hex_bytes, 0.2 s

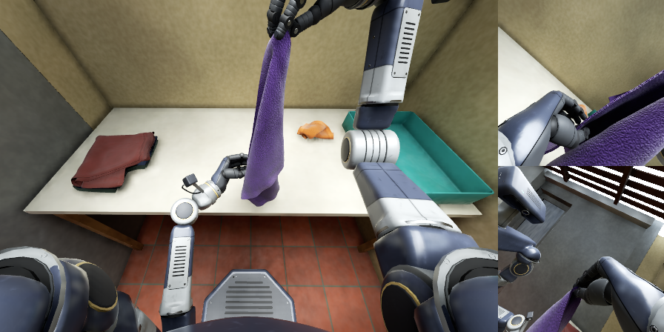R 50 74 313, -69 66 -31, -60 -75 -27, 0, tips 14 43 125, 22 52 126, 5 51 126, -13 47 122, -28 49 109. L 14 408 328, 98 0 19, 19 0 -98, 14, tips 15 -32 124, 21 -61 125, 4 -62 125, -13 -62 122, -28 -64 109. Base. Head 0 52. Camera 620, 0 79 62, 100 0 0

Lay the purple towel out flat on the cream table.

800800800800800800FFF8008008008008008008008008008008008008008008007367FB7EF800800800DAC800800800800800800800800800800800800800800800800800800800800
